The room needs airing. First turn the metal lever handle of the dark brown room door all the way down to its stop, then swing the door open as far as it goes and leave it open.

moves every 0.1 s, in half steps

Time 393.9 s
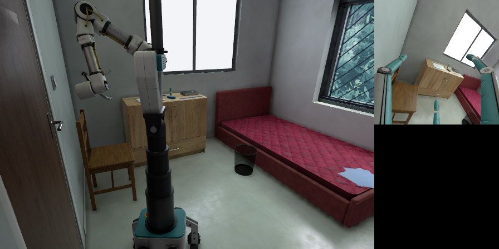C520 R370557567488507599599505512175t500404700i583548700m417548700e377468532

R502498498
B499500502
B497501508
B493501517
B489502526
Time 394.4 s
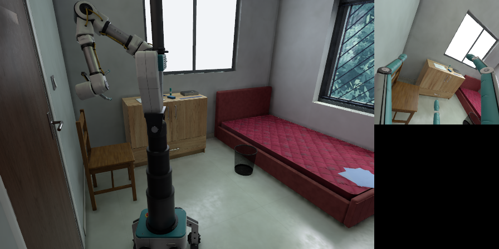C520 R370558564485507599599505515175t500404700i583548700m417548700e377468530

R505496495 B485503535
B481503543
B478503551
B475504558
B472504564
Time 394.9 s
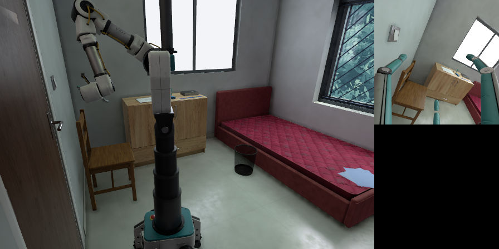C520 R371557545468507594595505532175t500404700i583548700m417548700e384468514

B470504570
B468504575
B466504579
B464504583
B463505586
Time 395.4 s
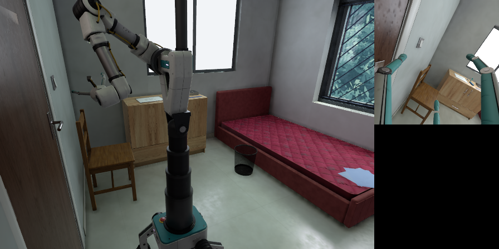C520 R377557521446507584584505554175t500404700i583548700m417548700e399468492

B462505587
B462505588
B462504588
B463504586
B464504584
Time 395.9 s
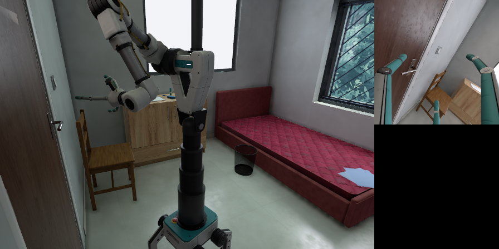C520 R396557491421507561561505579175t500404700i583548700m417548700e423468473

B465505581
B467505578
B469504573
B471503568
B473504561
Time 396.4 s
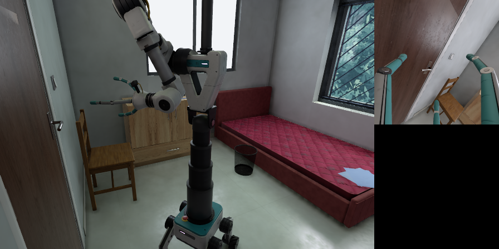C520 R415557474409507540540505591175t500404700i583548700m417548700e448468462

B476504554
B480503547
B483502540
B487502531
B491502522
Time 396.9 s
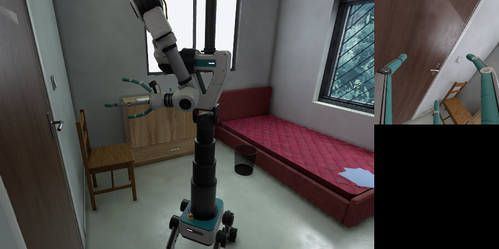C520 R430557466403507524524505597175t500404700i583548700m417548700e464468460

B495501513
B498501506
B499502506
B499506513
B499510522
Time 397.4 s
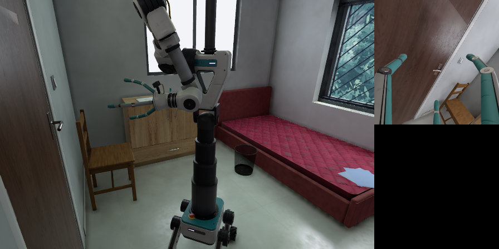C520 R432558463403508521521505598175t500404700i583548700m417548700e468468458

B498514531
B497517539
B496520548
B496523555
B495526562
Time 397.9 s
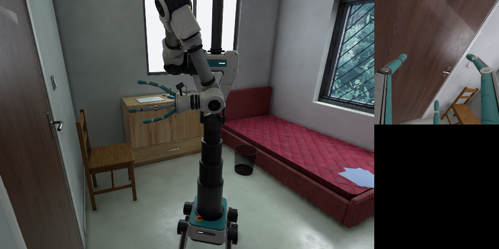C520 R452557449400507506507505600175t500404700i583548700m417548700e488468449

B494528567
B493530573
B493532578
B492534582
B492536584
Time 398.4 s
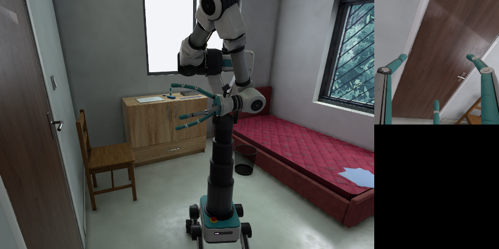C520 R495557429403507477478505597175t500404700i583548700m417548700e525468440

B492537586
B492537588
B491537589
B492536588
B492535586
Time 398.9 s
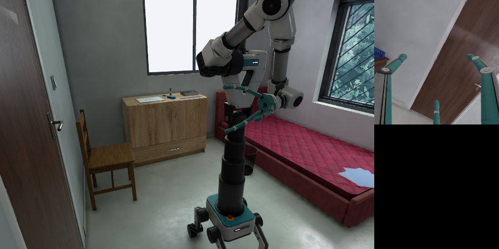C520 R546557423415507448449505586175t500404700i583548700m417548700e571468443

B492535583
B492534580
B493532576
B494529571
B495527565
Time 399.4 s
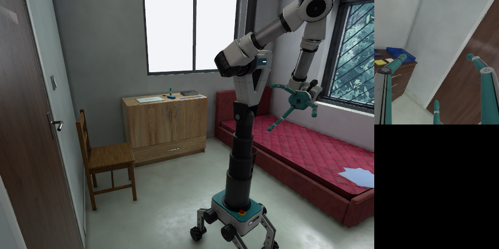C520 R589557431432507427427505569175t500404700i583548700m417548700e608468457

B495524558
B496522551
B496519544
B497515536
B498511527
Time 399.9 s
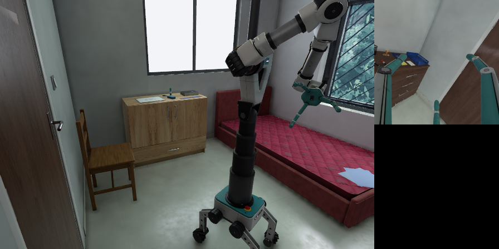C520 R614557441444507417417505556175t500404700i583548700m417548700e630468471

B499508519
B500504510
hold
hold
hold
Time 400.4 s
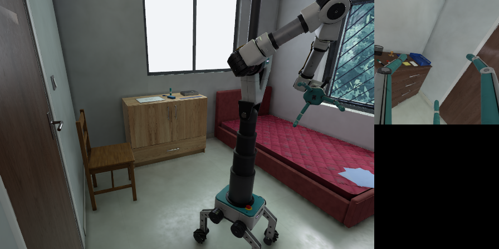C520 R617557443447507416416505554175t500404700i583548700m417548700e634468474

hold
hold
hold
R494496481501508494500t500501501i498499501m502499501
R487494454503516485500t500506502i492496503m508496503
R476494417507526472500t500501500i499500500m501500500
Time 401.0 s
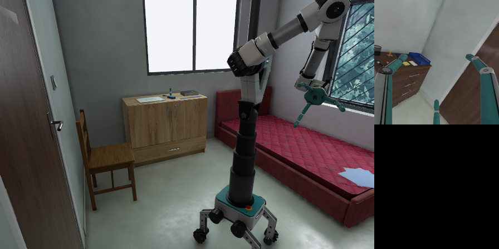C520 R616557440444509418418507557174t500406701i581547701m419547701e631466471

R468494392512532465500t500503500i496498501m504498501
R457494380513532461500t500497499i504502498m496502498e350480361
R451496377513532461500t500498499e322508340
R442500374511530459500e298538334
R433504368510530457500e279558352
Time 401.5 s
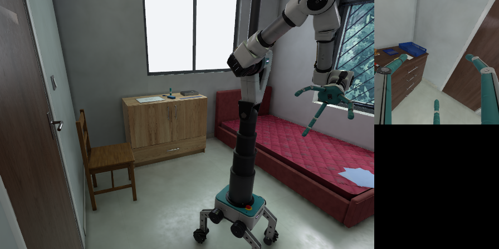C520 R607559416432534435438521576175t500405700i582547700m418547700e600464442

R422506364512530455500e268576376
R411512362512528453500e259592404
R405520359511526451500e264606434
R398524358507524452500e273620461
R395524361505522450500e288636484
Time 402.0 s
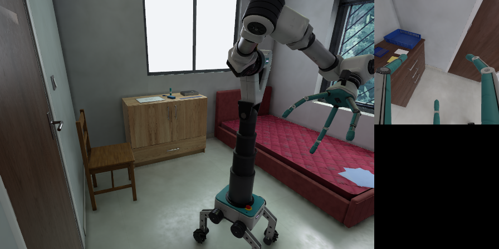C520 R589564386437562454465530589175t500405699i582547700m418547700e550482423

R391518364499522449500e301654504
R386506369492522449500e327664520
R375486377485526452500e350650536
R363466389480530457500e376620545
R355450407477532462500
